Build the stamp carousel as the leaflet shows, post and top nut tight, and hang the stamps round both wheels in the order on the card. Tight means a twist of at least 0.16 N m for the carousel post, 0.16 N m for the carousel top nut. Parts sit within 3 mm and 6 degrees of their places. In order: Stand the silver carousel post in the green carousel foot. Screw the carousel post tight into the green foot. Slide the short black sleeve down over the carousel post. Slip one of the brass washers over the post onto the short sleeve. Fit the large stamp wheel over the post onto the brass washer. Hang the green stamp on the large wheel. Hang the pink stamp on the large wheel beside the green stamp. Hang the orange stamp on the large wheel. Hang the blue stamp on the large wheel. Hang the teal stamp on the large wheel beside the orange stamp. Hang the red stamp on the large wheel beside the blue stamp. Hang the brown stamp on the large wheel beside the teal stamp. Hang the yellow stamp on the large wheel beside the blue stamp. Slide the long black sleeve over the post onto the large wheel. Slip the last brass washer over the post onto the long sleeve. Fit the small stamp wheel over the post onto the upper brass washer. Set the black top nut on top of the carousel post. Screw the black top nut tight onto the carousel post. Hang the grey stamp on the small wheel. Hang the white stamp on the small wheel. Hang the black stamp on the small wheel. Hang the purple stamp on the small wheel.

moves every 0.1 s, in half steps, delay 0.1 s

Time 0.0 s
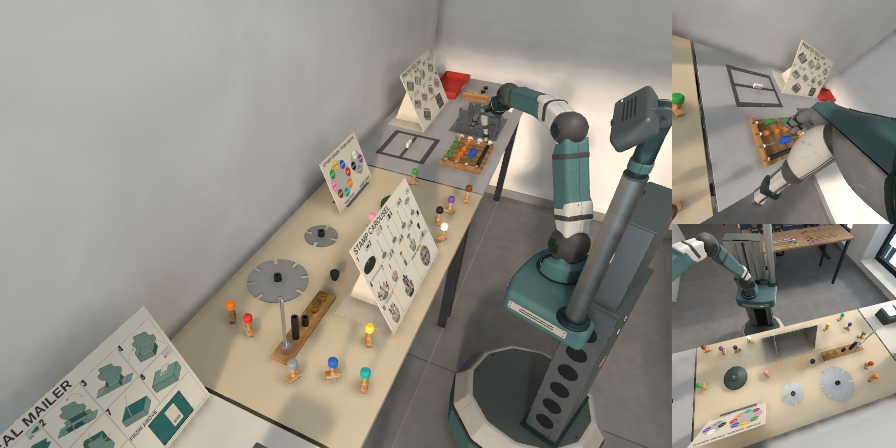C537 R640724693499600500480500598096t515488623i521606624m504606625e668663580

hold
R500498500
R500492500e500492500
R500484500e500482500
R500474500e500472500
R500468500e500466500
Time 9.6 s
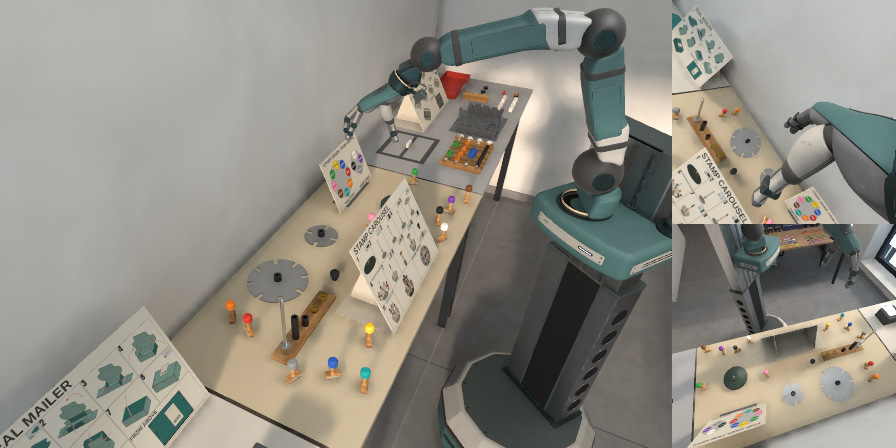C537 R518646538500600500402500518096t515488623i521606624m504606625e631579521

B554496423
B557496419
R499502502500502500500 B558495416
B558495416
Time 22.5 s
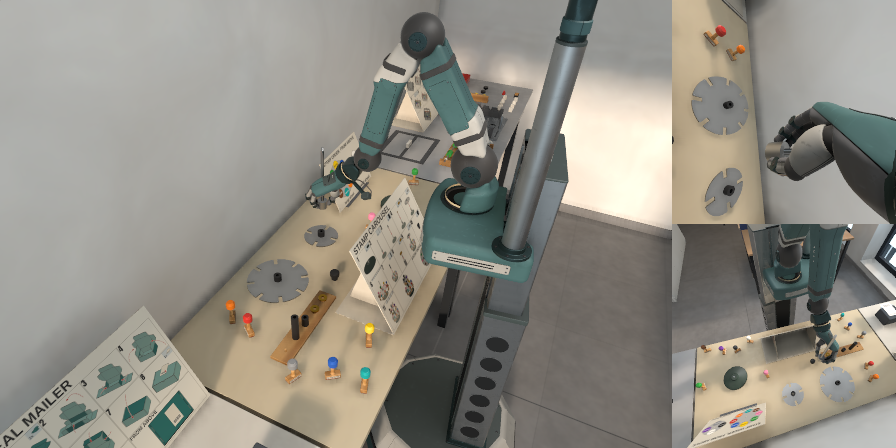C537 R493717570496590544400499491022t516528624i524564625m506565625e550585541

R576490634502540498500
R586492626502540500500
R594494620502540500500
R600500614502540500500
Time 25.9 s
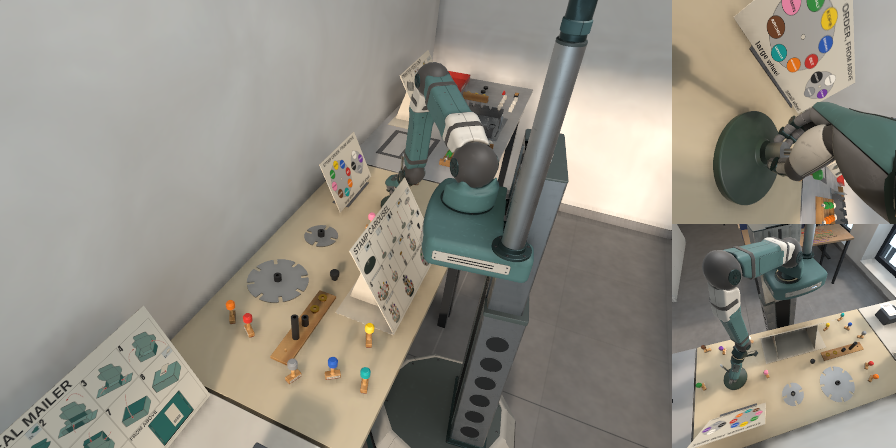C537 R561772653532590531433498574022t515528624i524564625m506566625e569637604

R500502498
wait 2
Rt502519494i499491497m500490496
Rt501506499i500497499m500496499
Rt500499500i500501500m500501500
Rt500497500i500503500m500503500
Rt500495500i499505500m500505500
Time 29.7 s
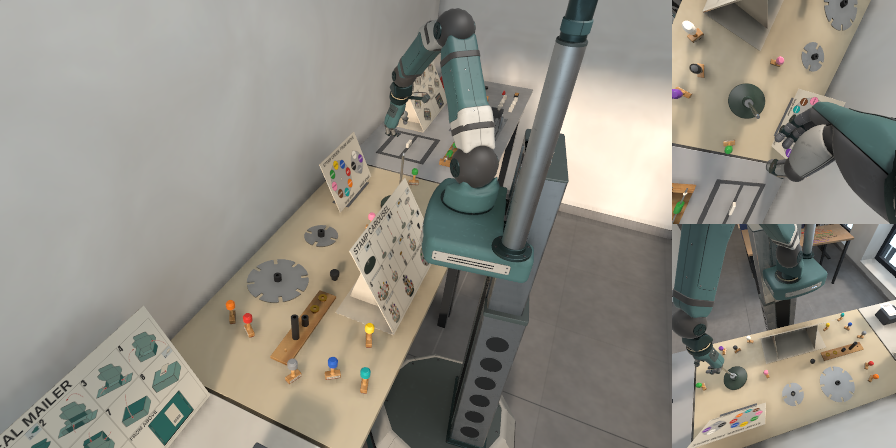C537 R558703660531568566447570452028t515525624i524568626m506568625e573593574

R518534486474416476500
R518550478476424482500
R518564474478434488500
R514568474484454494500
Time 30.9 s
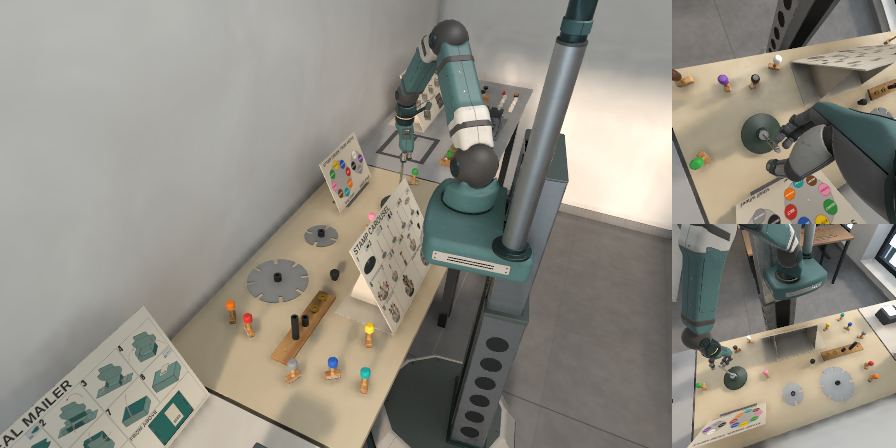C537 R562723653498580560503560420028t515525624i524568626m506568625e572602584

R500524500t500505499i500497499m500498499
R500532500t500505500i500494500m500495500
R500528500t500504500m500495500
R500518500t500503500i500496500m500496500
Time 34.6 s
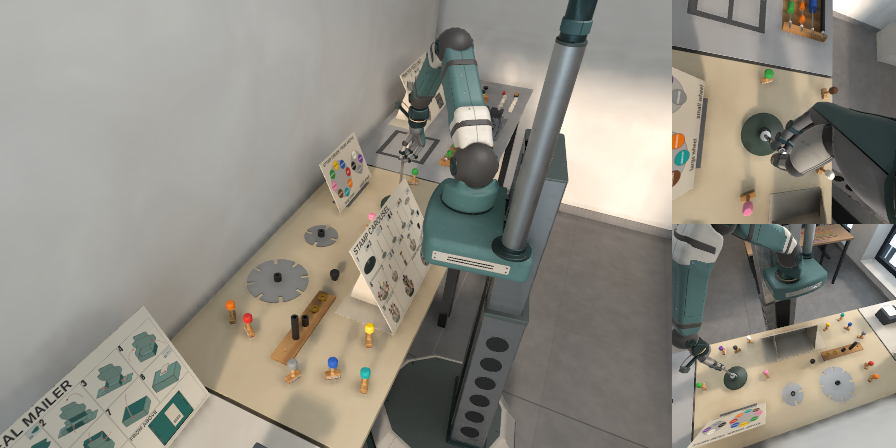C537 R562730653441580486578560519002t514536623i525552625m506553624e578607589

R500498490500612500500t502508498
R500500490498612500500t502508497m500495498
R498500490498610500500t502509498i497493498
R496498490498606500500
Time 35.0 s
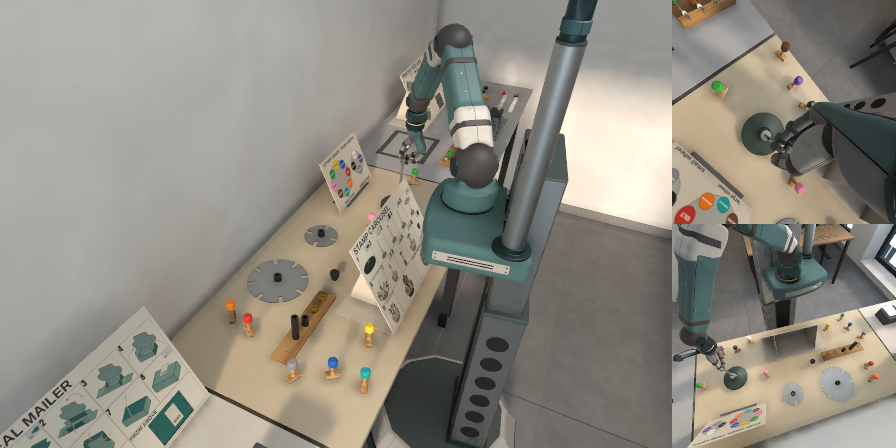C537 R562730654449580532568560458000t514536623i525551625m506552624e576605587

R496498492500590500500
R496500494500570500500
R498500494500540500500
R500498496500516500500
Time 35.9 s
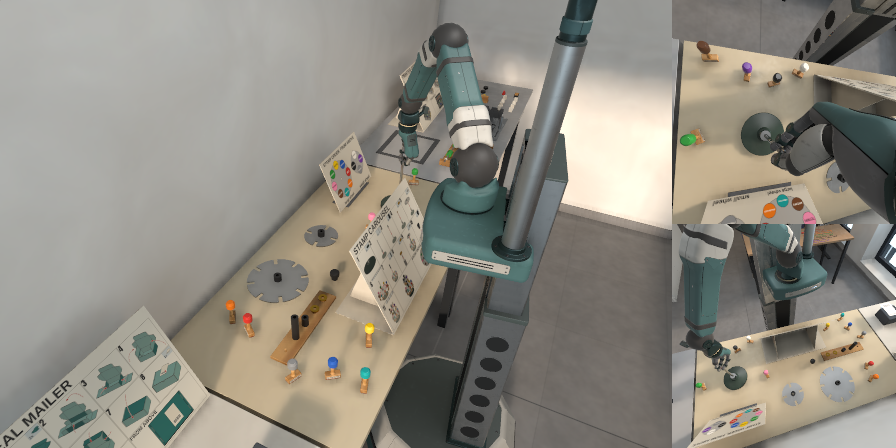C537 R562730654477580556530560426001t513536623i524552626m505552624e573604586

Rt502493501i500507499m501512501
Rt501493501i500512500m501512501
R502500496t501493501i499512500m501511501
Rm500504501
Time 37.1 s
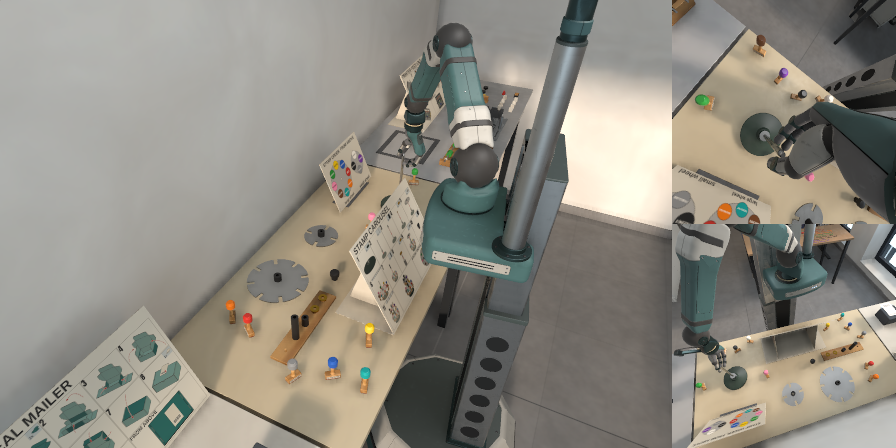C537 R562730653445580525572560466021t515529625i524565625m507565625e577605588

R500500510500388500500
R498498510500388500500
R498500510500386500500
R496500508500386500500
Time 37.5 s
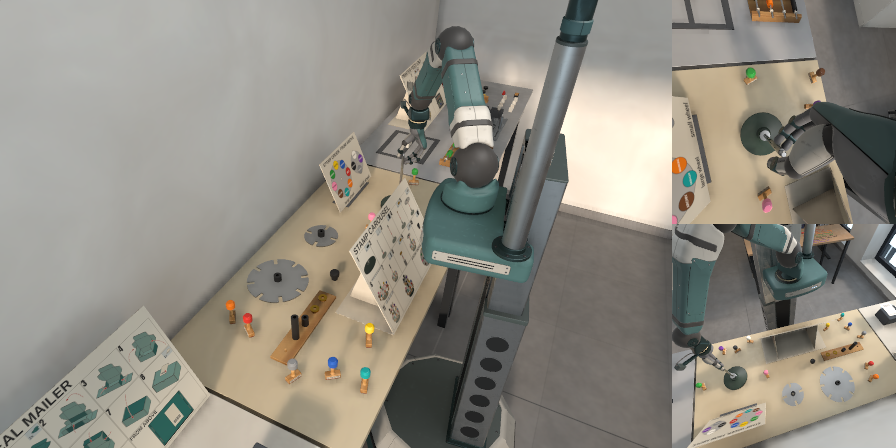C537 R562730654444580478575560528021t515529625i524565625m507565625e579608591

R494500506500382500500
R492498506502382500500
R490500504502380500500
R490500504500378500500
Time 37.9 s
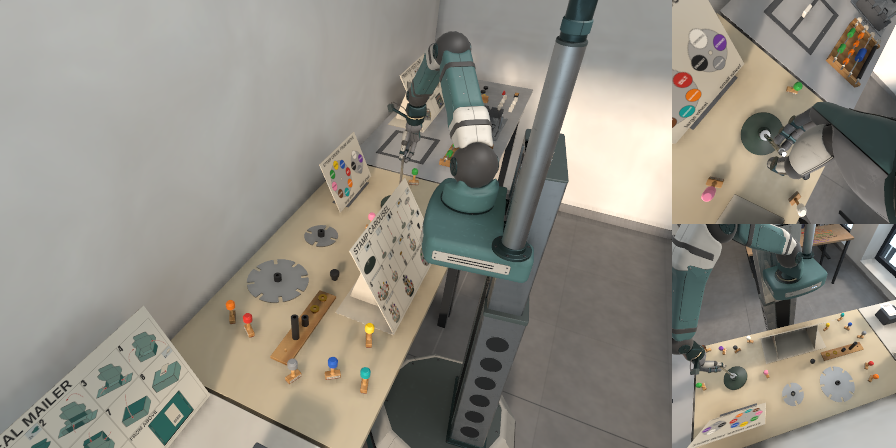C537 R562730653478580444529560575021t515529625i524565625m507565625e577612593

R490500502500378500500
R490500498500376500500
R490500494500376500500
R490500494500376500500
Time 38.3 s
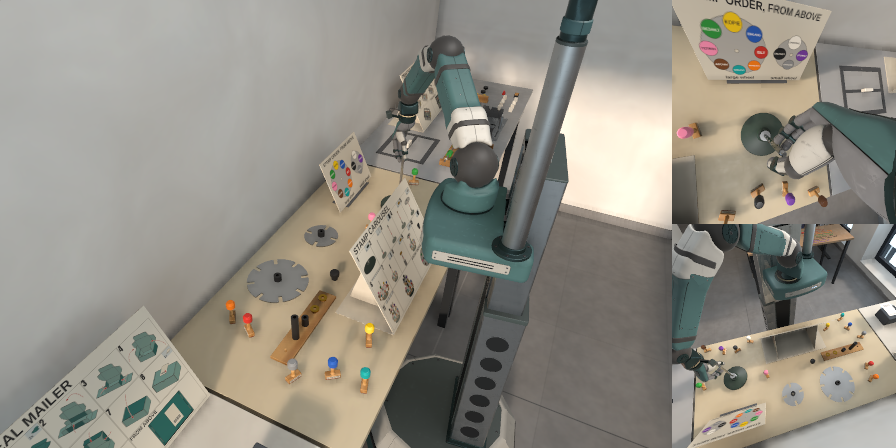C537 R562730653529580447461560570021t515529625i524565625m507565625e573615595

R492500492500376500500
R494500490500376500500
R498500490500376500500
R498500488500378500500
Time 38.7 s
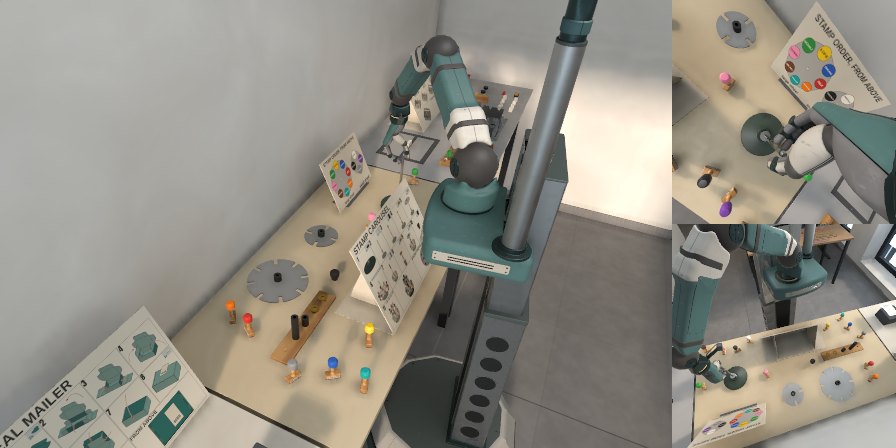C537 R561730653559580489421560515021t515529625i524565625m507565625e570613593

R502498490500380500500
R504498490500380500500
R506500492498382500500
R506500492498384500500t500505500i500495500m500495500
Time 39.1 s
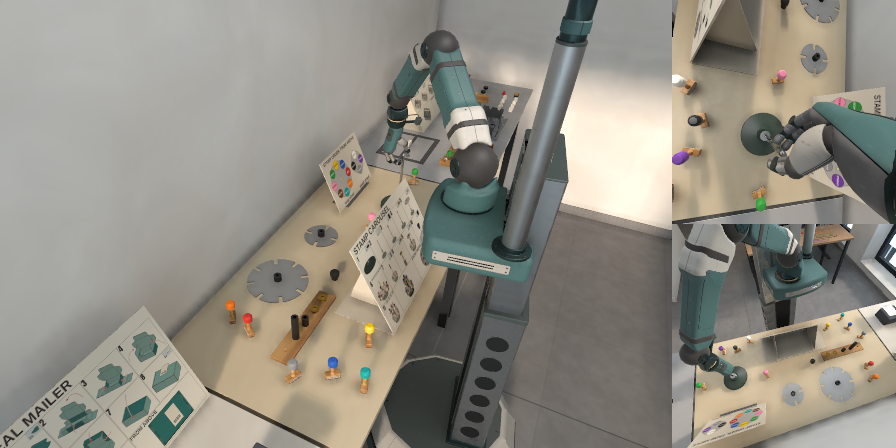C537 R562730653547580538437560451021t515529625i524565625m507565625e569609589

R508500494500386500500
R508500496500390500500t500505500i500495500m500498500
R508500498500406500500t499500500i500495500m500501500
R506500500500428500500i500495500
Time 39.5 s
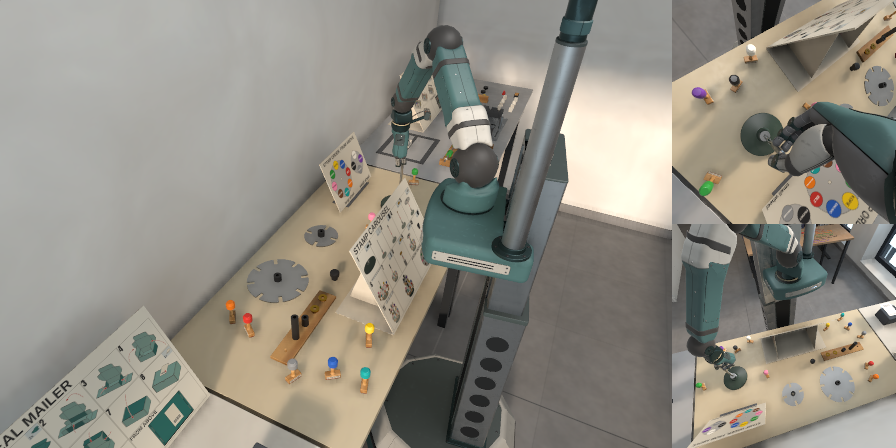C537 R562730653509580560488560421013t516532625i524559626m506562626e571606587

R504500500500458500500t500503499i500499499m500498499
Rt500508498i499498499m500496499
Rt500509498m500495499
Rt500509498i499497499
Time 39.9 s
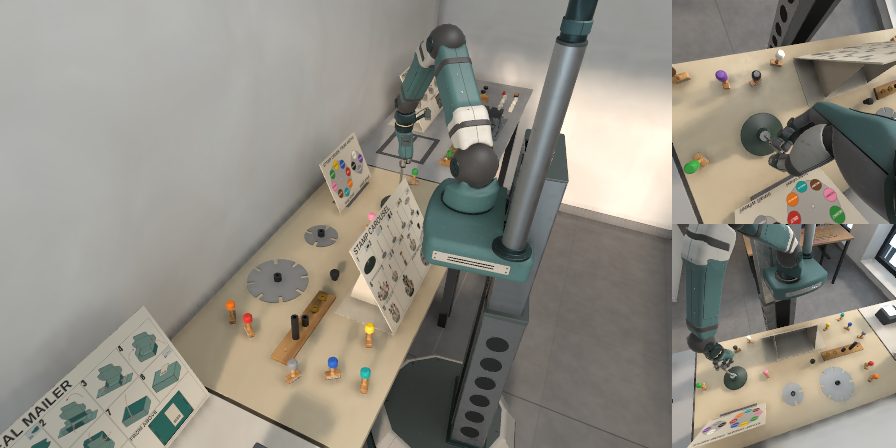C537 R562730653498580560503560420011t516534624i524558625m507562626e572605587

Rm500495498
R500500500500506500500
R498500500500530500500
R494500500502558500500t500509497
R492500500502586500500t501510497i499496499m500494498
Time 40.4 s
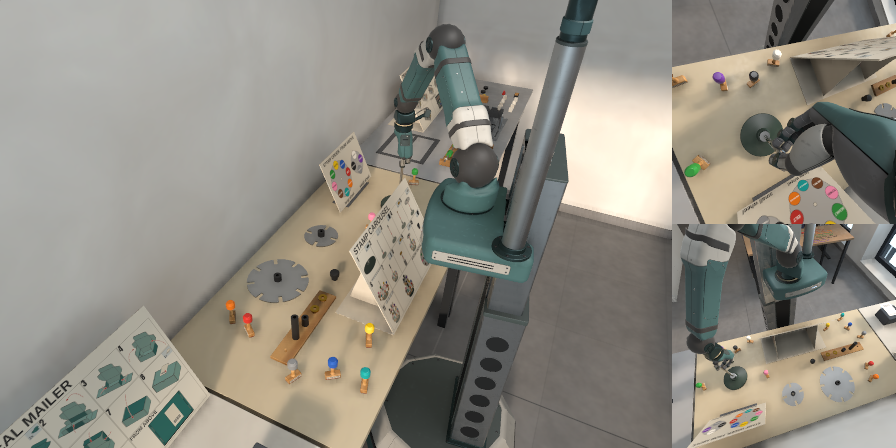C537 R562730653506580559492560420011t515534624i524557625m507562626e571606587

R492500502502604500500t501511496
R492500504500612500500i499496498m499493497
R492500506500616500500
R494500508502618500500
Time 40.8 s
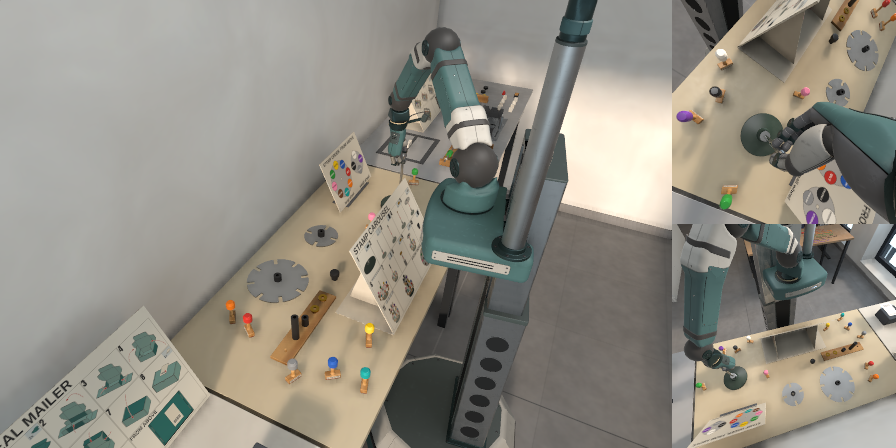C537 R561730653544580540442560445009t515535624i523557625m506561625e569610590

R496500508502620500500
R498500508502620500500
R500500510502620500500
R502500510502622500500
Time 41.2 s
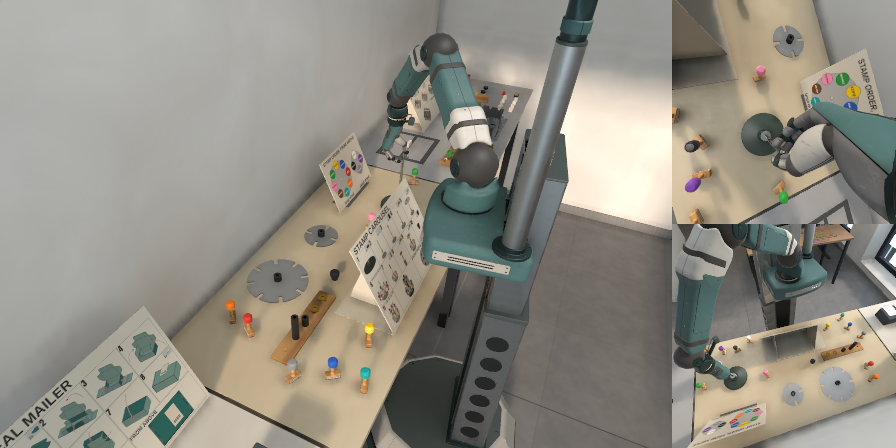C537 R562730653560580494421560508006t513537623i524557624m505558624e570614593

R504500510502626500500
R506500508500626500500t503507498i499497499m501498499
R508500508500624500500t503505499i499498500m501499500
R508500506500624500500
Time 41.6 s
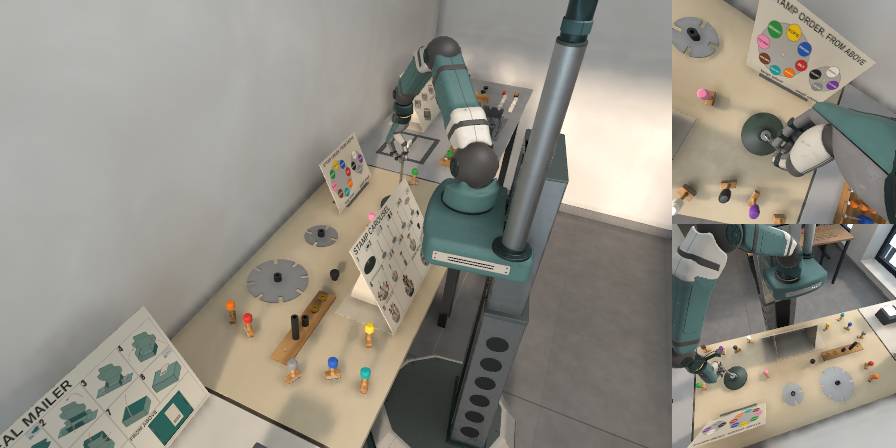C537 R562730653528580446463561571006t513537623i524557625m506558624e574615595

R510500504502624500500i499497499m500498500
R510500500500624500500t503507498
R510500498500622500500t503509498i499496499m500497499
R510500496500620500500t502507498i499497499m500498499
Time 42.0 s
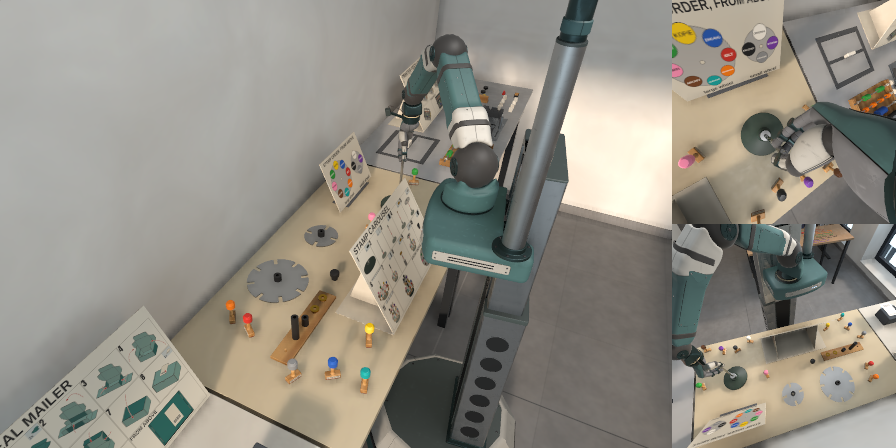C537 R562730653483580442523560577006t513537623i524557625m506558624e577612593

R510500494500620500500t502505499
R508500492498618500500t502506498
R506500492498616500500t503508498i499496499m500497499
R504500490498614500500t503509497
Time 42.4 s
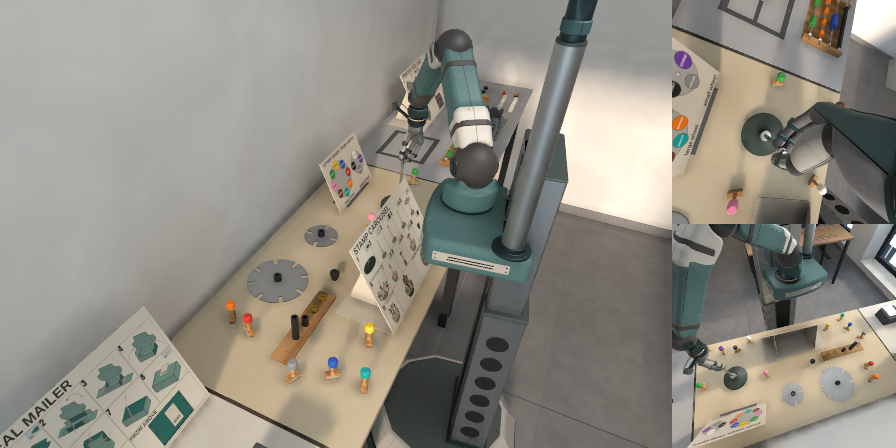C537 R561730653446580475572560534006t513537623i524557625m506558624e578608590

R502500488500614500500
R502500488498612500500
R500500488498610500500
R498500490498610500500
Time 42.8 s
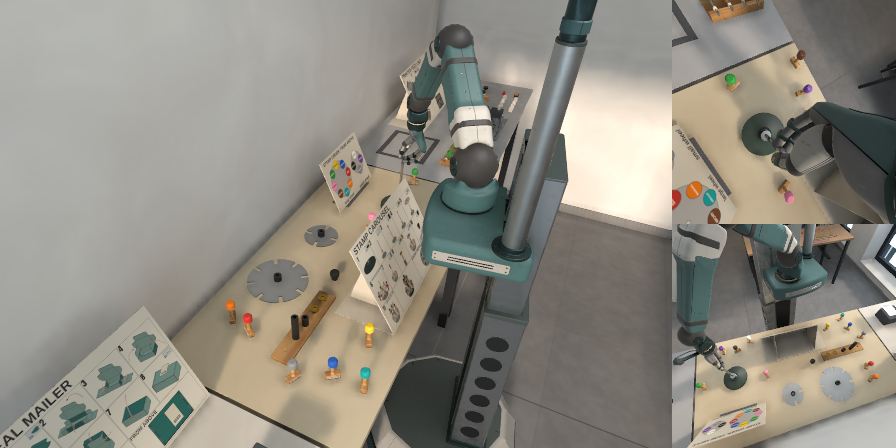C537 R562730654444580522575560472005t513537623i524557625m506558624e577605587

R496500490498606500500
R496500490498592500500
R496500492500572500500
R498500494500540500500
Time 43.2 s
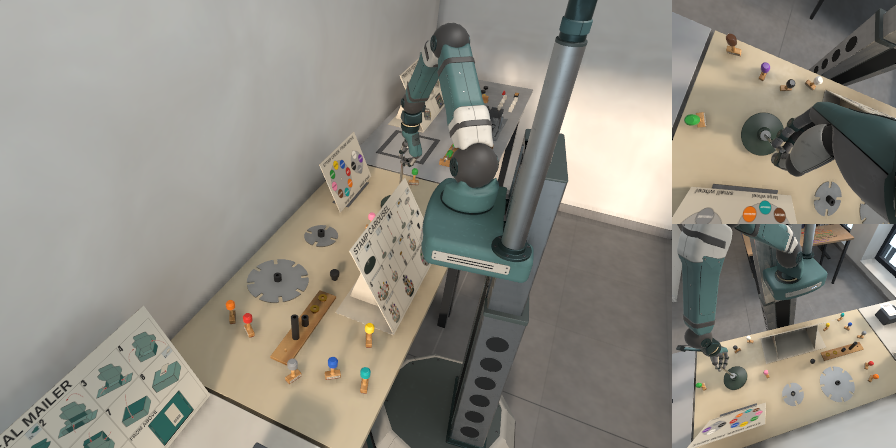C537 R562730654470580552539560431005t513537623i524557625m506558624e574604587

hold
hold
R500500496500500500500
hold
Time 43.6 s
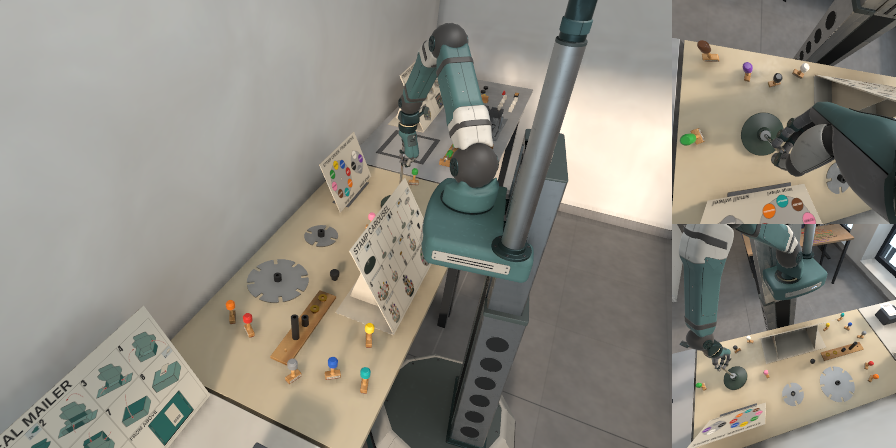C537 R562730654477580556531560426005t513537623i524557625m506558624e573605587

hold
Rt503509498
Rt502505499i499499499m500500499
Rt502498501i500504500m501504501
Rt502493501i500507500m501507501
Rt502493501i500508501
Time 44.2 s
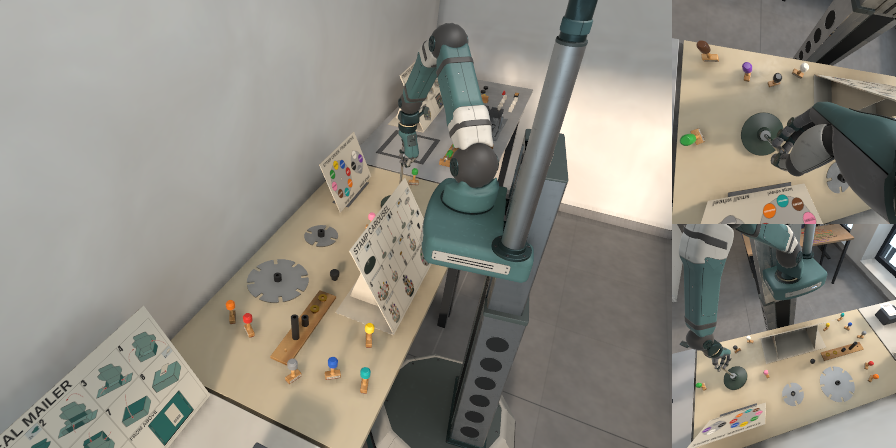C537 R562730653477580556530560426013t514533624i524560625m506561624e573605586

Rt502494500m500504501
Rt501497500i500502500
Rt500499500
R500500500500494500500t500501500
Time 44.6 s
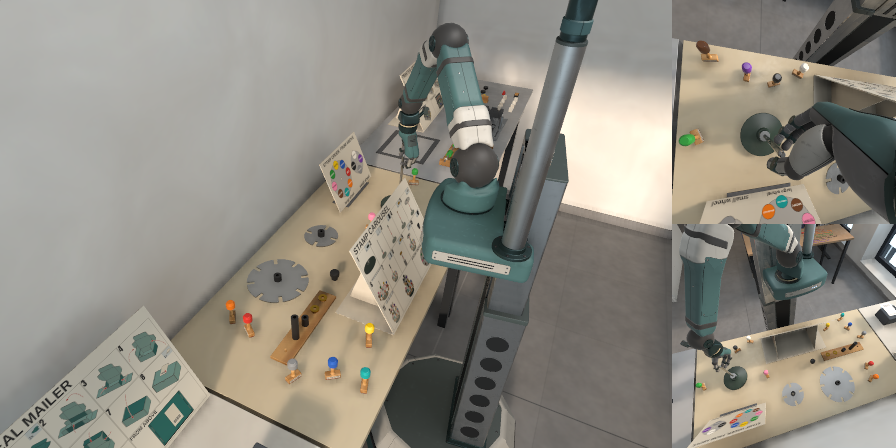C537 R562730653477580556531560426022t516528624i524565625m506565625e573604586

R504500502500470500500
R506500504500442500500
R506500504500416500500
R506500506500400500500
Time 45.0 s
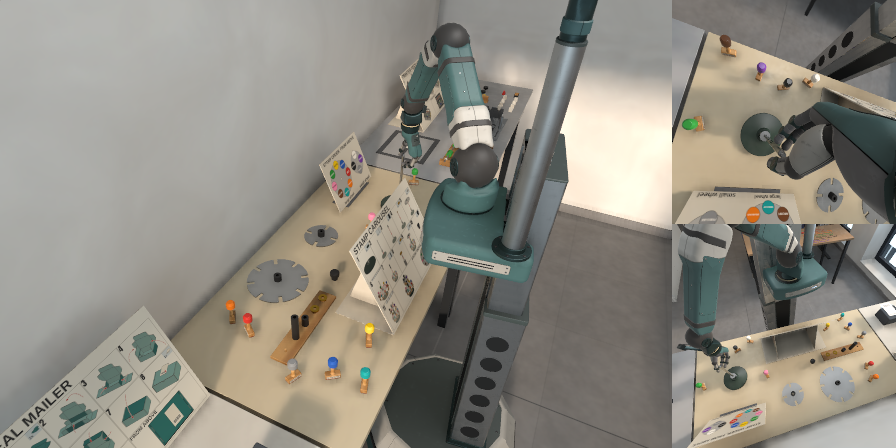C537 R562730653459580544555560442021t516529624i524565625m506565625e575604587

R504500508500392500500
R504500510500390500500
R502500508500388500500
R500500510500388500500
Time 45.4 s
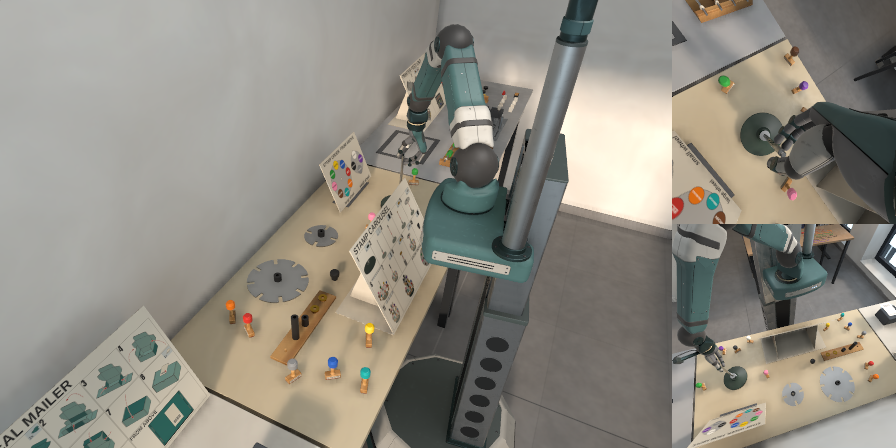C537 R562730653440580502580560497021t516529624i524565625m506565625e578607589

R498500510500386500500
R494500508500384500500
R494500508502382500500
R492498506502382500500
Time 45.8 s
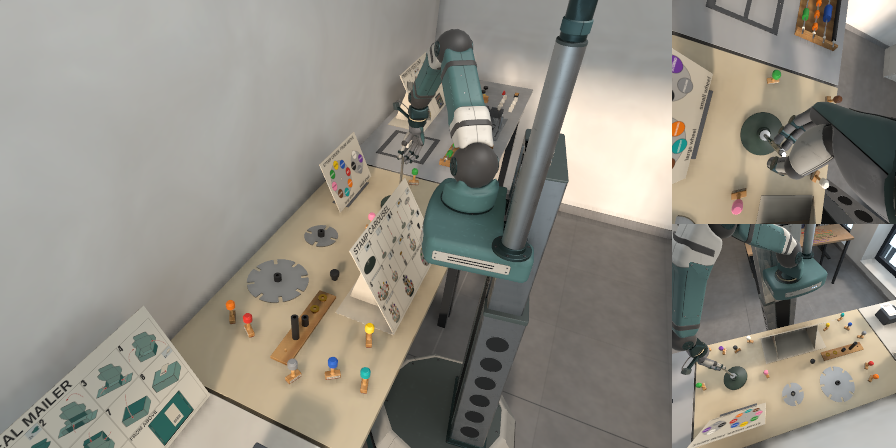C537 R562730654457580458557560556021t516529624i524565625m506565625e578611592

R490500504500380500500
R488500502500378500500
R490500500500378500500
R490498498500376500500
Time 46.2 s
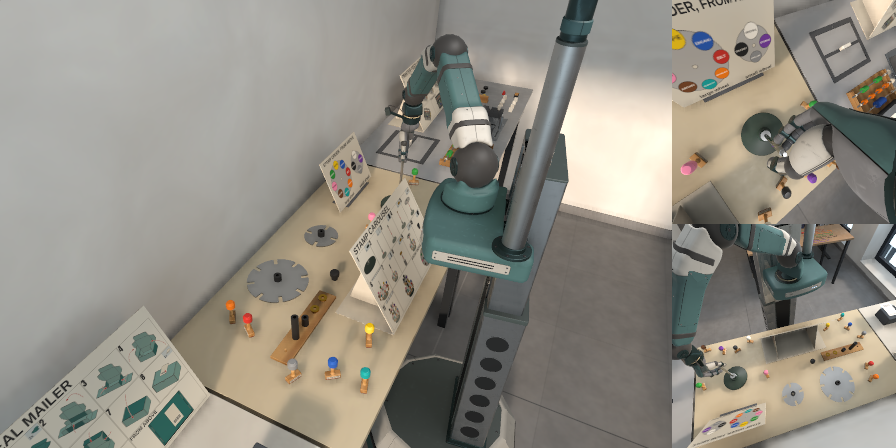C537 R562730653510580441486560579021t516529624i524565625m506565625e575614594

R490500496500374500500
R490500494500376500500
R492500492500376500500
R496500490500376500500
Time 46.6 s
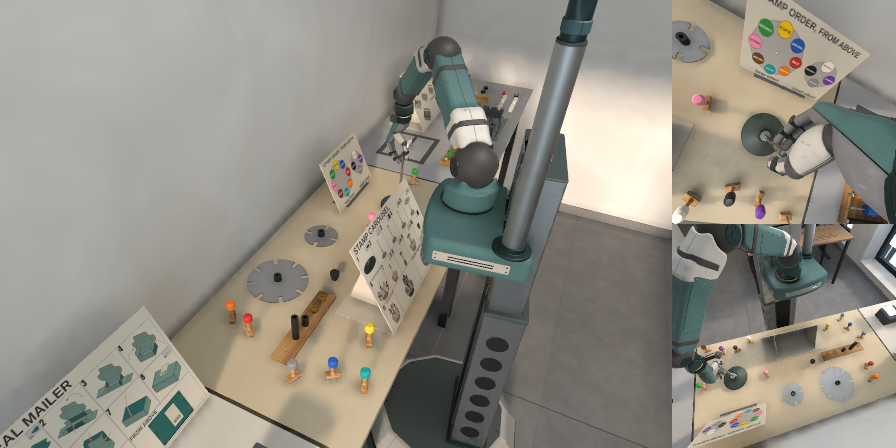C537 R561730653549580465435560547021t516529624i524565625m506565625e571615594

R498500490500376500500
R498500490500378500500
R500498490500380500500
R504500490500380500500
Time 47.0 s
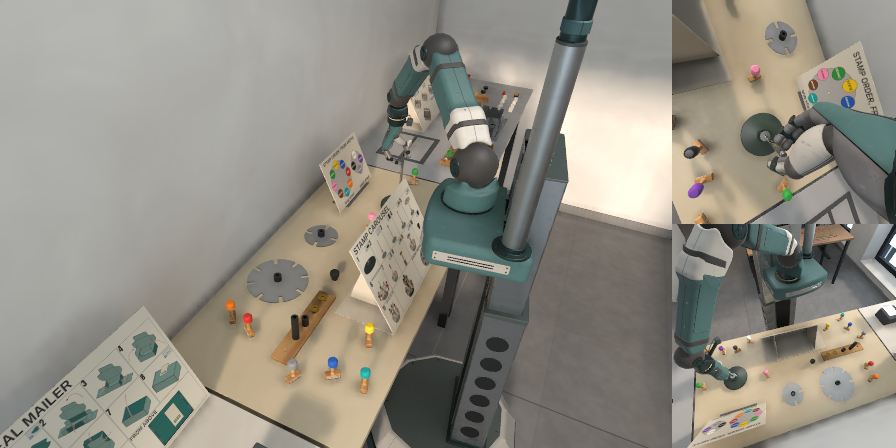C537 R561730653558580515422560481021t516529624i524565625m506565625e569611591

R506500490500382500500
R508500492498384500500t499505500i500495500m500495500
R508498494498386500500
R508500496500390500500t500505500i500495500m500494500
